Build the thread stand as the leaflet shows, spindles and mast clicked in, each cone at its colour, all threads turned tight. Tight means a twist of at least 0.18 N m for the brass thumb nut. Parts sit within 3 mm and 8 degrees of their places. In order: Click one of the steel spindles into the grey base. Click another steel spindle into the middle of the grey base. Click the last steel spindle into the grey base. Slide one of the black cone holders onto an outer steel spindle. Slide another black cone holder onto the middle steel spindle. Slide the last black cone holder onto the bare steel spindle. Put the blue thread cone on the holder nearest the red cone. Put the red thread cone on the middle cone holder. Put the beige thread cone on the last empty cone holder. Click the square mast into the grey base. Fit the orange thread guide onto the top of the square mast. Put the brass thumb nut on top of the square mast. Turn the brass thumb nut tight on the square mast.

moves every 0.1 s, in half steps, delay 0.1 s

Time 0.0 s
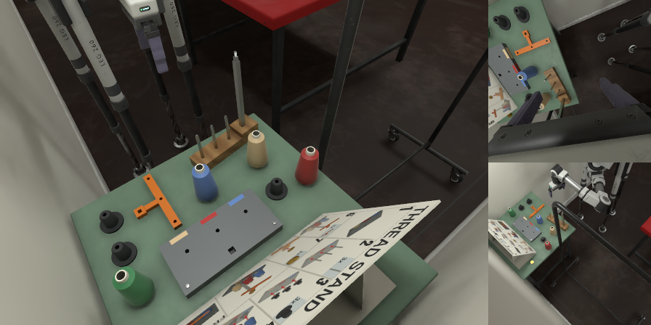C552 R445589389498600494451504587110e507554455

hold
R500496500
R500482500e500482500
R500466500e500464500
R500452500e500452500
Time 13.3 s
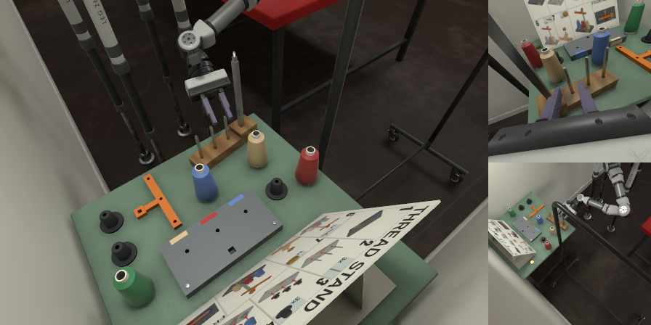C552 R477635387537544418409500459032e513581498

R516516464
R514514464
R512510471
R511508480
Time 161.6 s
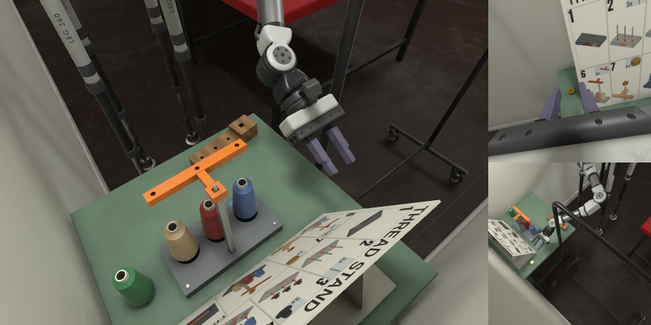C552 R538615331549549428417500444035e499551455

R525500532500496500500 B506496490
R518500526500496500500 B504497493
R512500517 B502498495
R505500509
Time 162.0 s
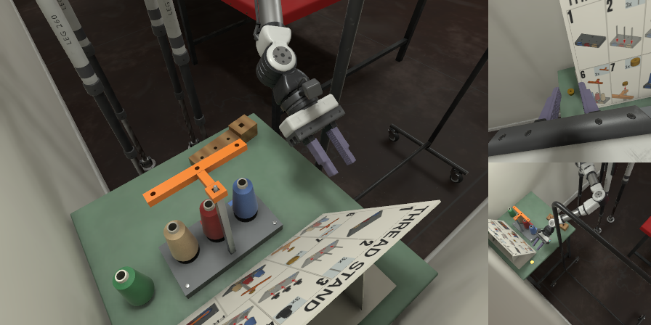C552 R538615330549549428417500444035e497550454

hold
hold
hold
hold
R505518496500502500500
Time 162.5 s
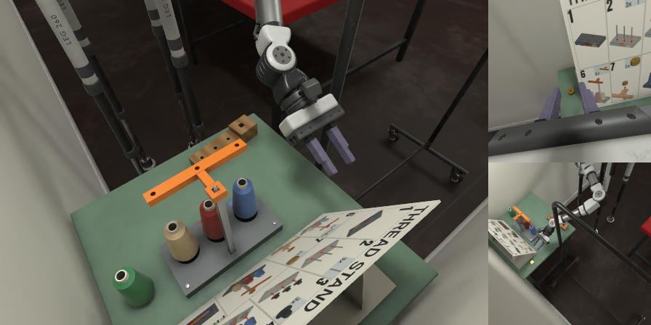C552 R538615331549549428417500444035e497550455

R513540494500504500500
R524566490500506500500
R529582487500508500500
R532590482500508500500
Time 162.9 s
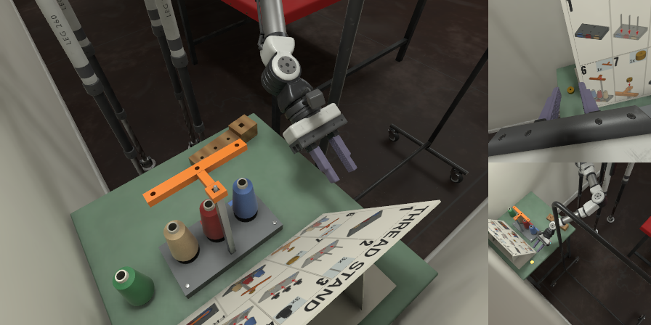C552 R542626328546549426415500447035e498560452

R531588480498508501500
R533572471
R532554463500504500500
R526532461
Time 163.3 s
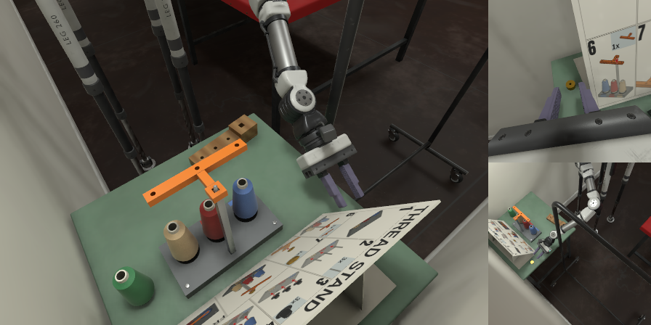C552 R548640323543548424413500450035e497573443

R518518469
R510504484
hold
hold
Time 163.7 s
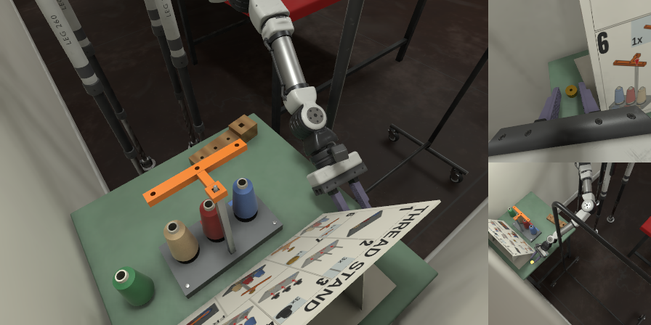C552 R551644318543548424413500451035e496575438

hold
hold
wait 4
R504510492
R507522487
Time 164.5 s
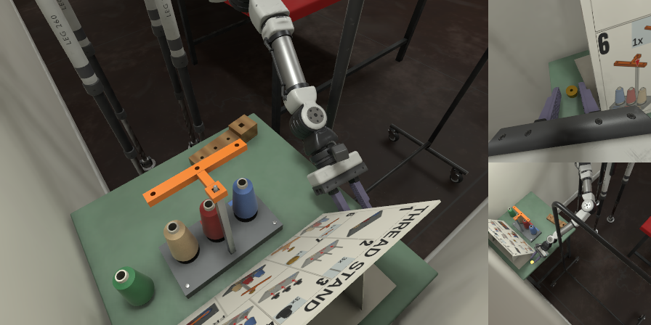C552 R552644318543548424413500451035e496575437

R507530481
R509530481
R510522484
R505518490
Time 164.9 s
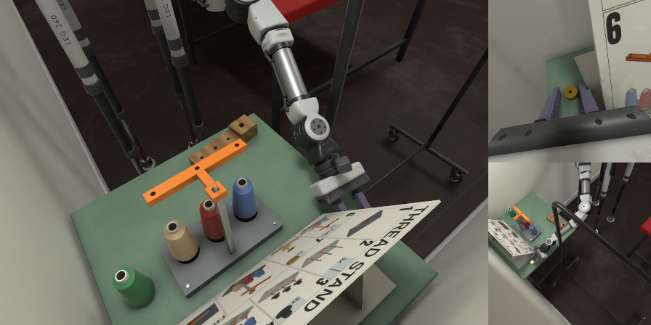C552 R553650314543548424413500451035e494580432

R503508495
R501504497
hold
R500502500501500502465
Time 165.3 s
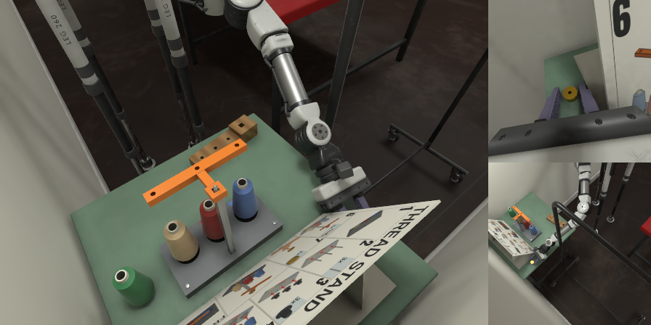C552 R554651313543548424413500451035e494581430

hold
R500500500500500500500
hold
hold
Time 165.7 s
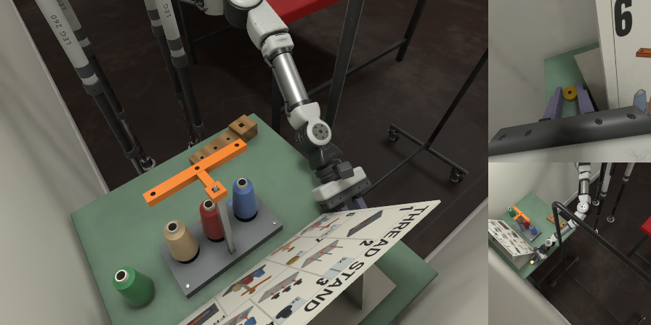C552 R554651313543549424413500451024e494581430

hold
R500496500
R499478503
R500454506
R498436520501496502500
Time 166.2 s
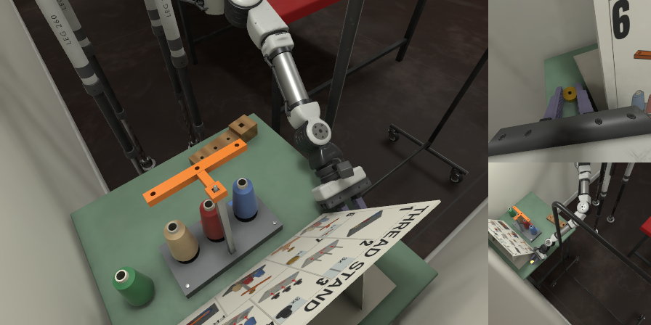C552 R554648314543549424413500451023e495577432

R492430534503494501500
R487434538503492501500
R480438529503494501500e506440540
R464434511
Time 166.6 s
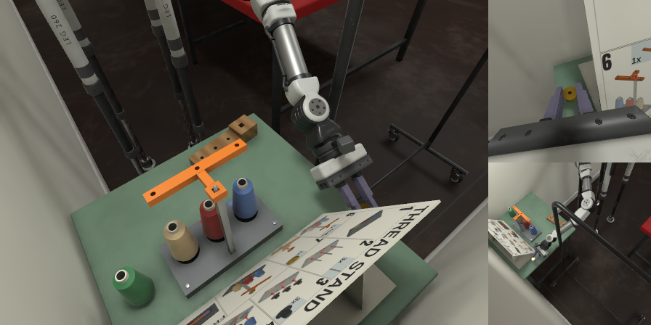C552 R552635320546550426415499447023e498563440

R448424495
R437414486
R435408485
R432406483498498501500
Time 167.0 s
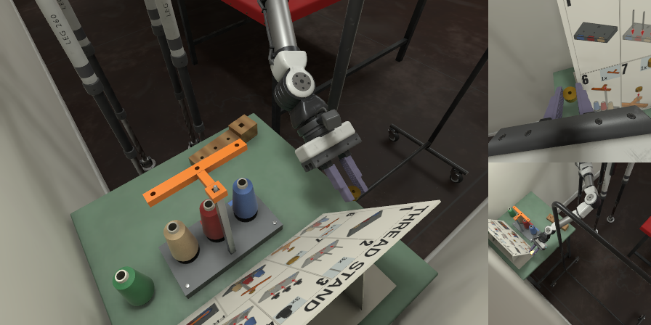C552 R541619320546551427415500447023e497548442

R432408483
R433410485
R435412485e480434498
R436424484e489466504
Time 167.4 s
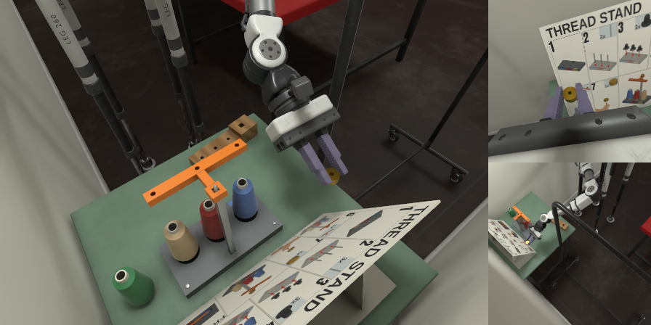C552 R525598316547550427416499446023e493532442

R440440483e498496507
R428454478e506518498
R413462470e507522483
R400466466497500499500e500506465
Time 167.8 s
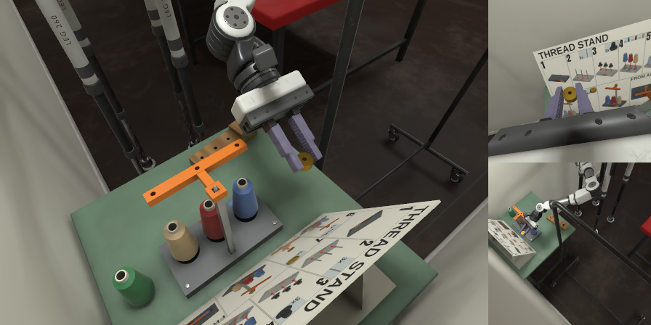C552 R512588313546550427416499446023e494534441

R397466465e492488454
R404468467e496502453
R415472470e501518456
R437486480
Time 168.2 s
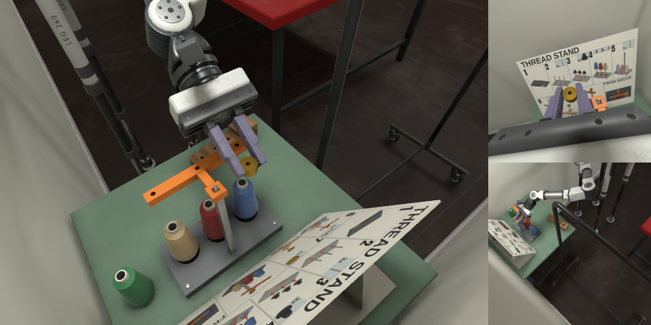C552 R492581306547549427416500446023e493534432

R458500486499500498500
R481516493
R493528498
R500522500
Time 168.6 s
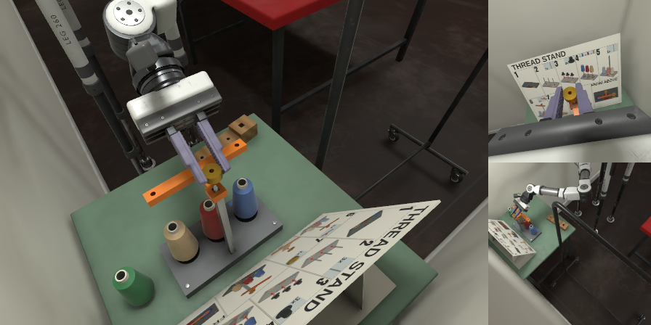C552 R484583304547549427416500446023e493537428

R500510500
hold
hold
R499504498
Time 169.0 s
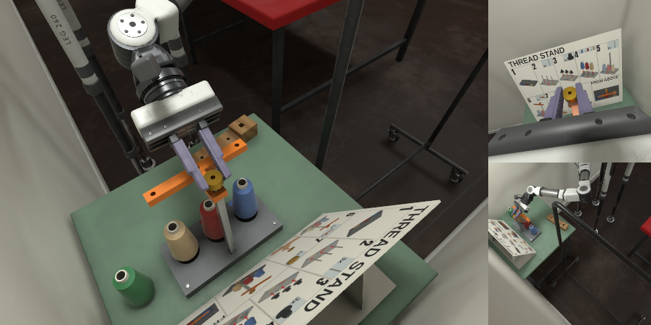C552 R484584304547549427416500446023e493538428

R499510496
R499514496
R502514499
hold
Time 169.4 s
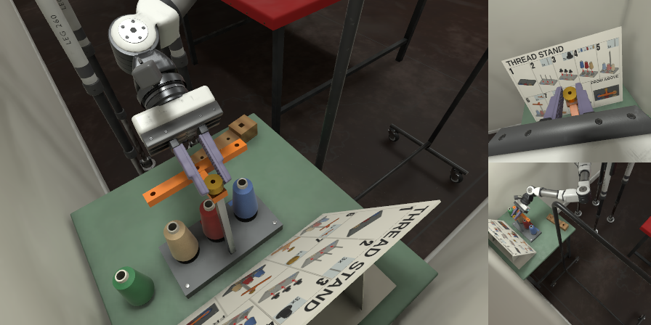C552 R484586304547549427416500446023e493539427

R500508500
hold
hold
R499498498500500500516
hold
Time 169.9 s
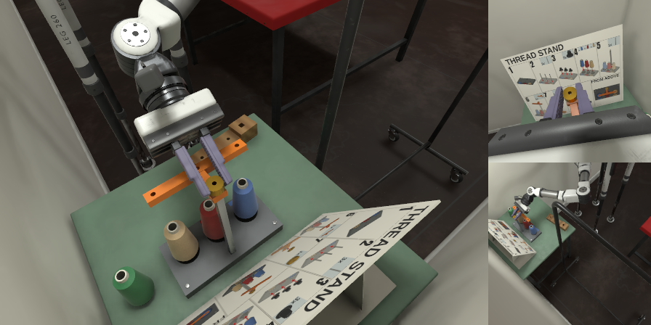C552 R484587304547549427416500446023e493540427

hold
R500500500
hold
hold
R500496500
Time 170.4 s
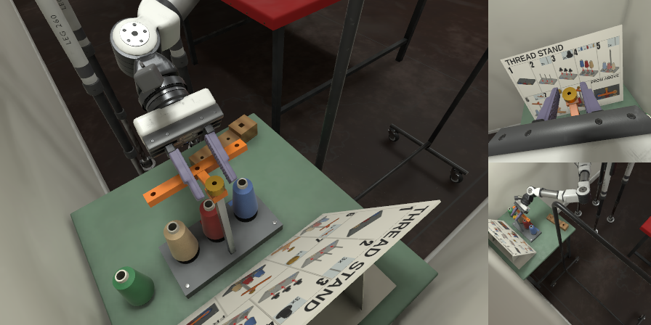C552 R484587304547549427416500446039e493540427

R500482500
R500468500503500501500
R500470500508500506500
R500480500516500510500
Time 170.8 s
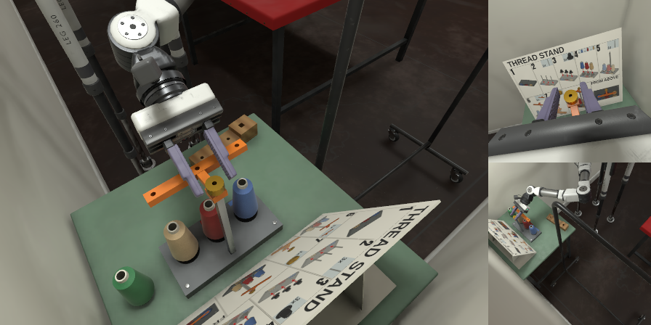C552 R484583304547550427416500446039e492536427

R502492499524500516500e493484490
R500500500529500518500e495498485
R501506502531500520500
R498504501531500520500
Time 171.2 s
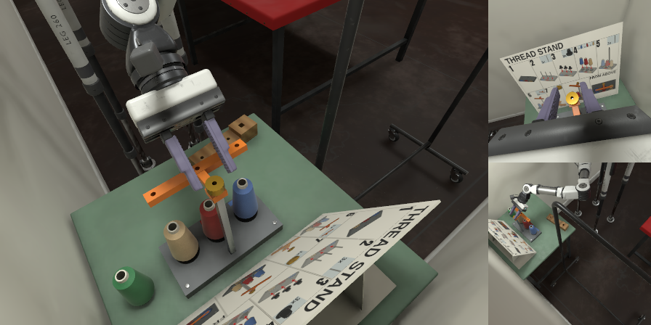C552 R484582304540567438416500446039e491533424

R499502503532500522500
R497502503534500521500
R499502503534500521500
R496502501532500522500
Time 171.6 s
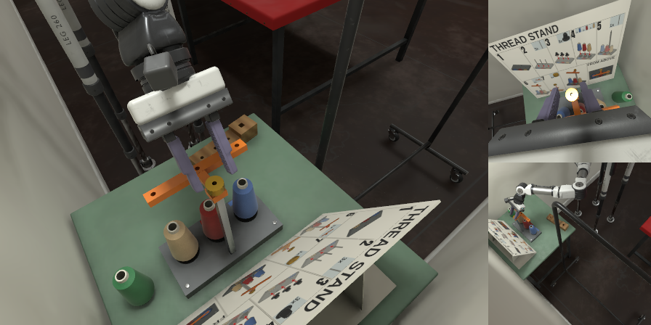C552 R484582304529585455416501446039e488532417

R499502503531500520500
R497500503531500520500
R497500505531500520500
R497500503532500522500e472504444
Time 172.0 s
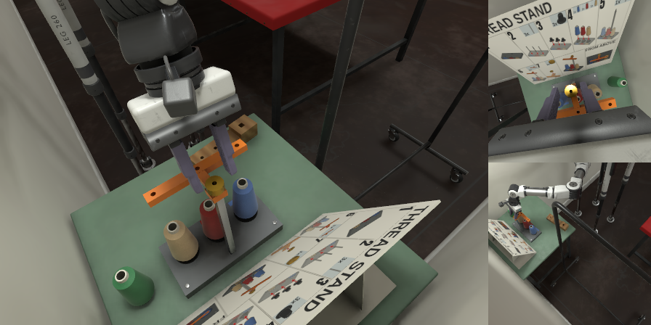C552 R483582305515596476415500447039e484534407

R499500503531500520500
R499498503528500516500
R499498503521500512500
R499498503513500509500
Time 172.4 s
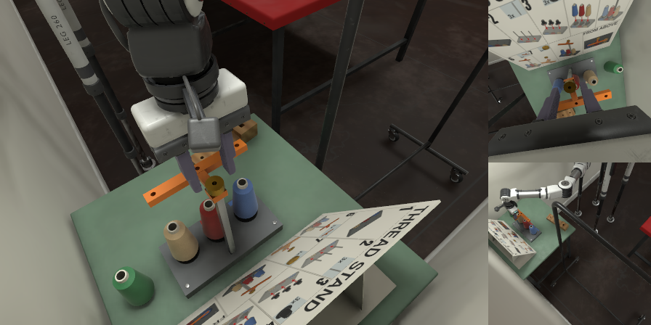C552 R483582305502600497415500447039e478535396

hold
hold
hold
R501504502502498499496
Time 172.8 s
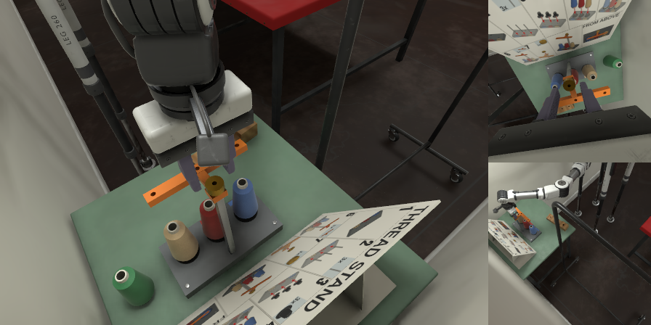C552 R482582306499600501415500447039e477536394

R501510502502492499500
R500510500502456499500
R500506500500418500500e499492503
R500504500499398498500
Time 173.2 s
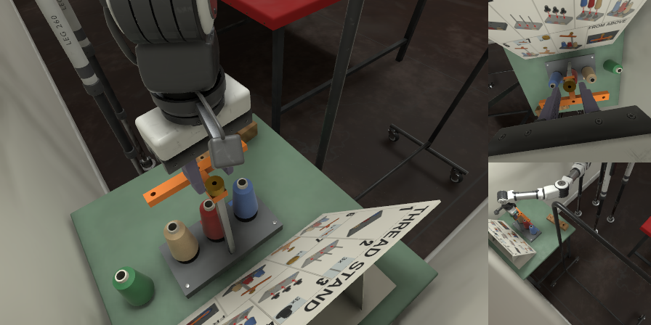C552 R482583306499600502434501425035e477536394

R501502502499394498500e499486503
R500504500500392500500
R500504500500392500500e496488501
R500504500500392500500
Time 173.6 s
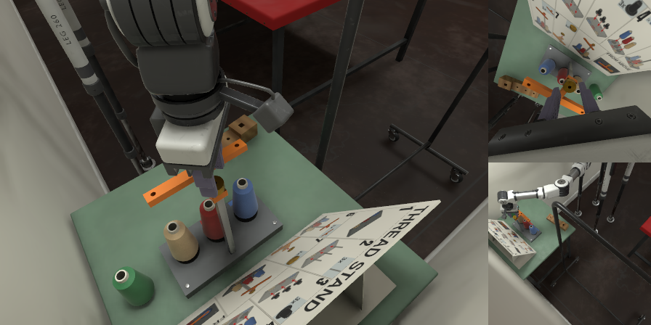C552 R483584306500600502514502401035e477534395

R500502500499392498500e496486501
R500504500500392500500
R500504500500394500500e496488499
R500504500500394500500
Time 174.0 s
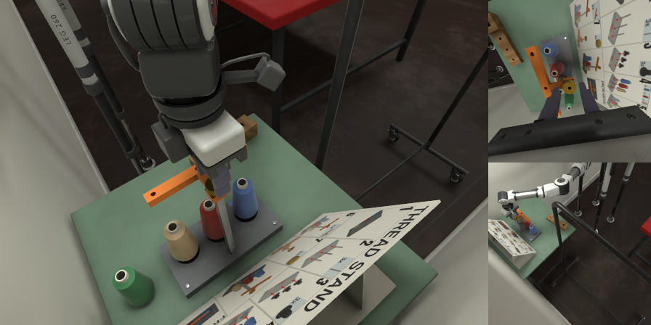C552 R482585306499600501572501431035e476532395

R500504500499392498500e494484500
R500504500500392500500
R500504500500394500500
R500504500500394500500
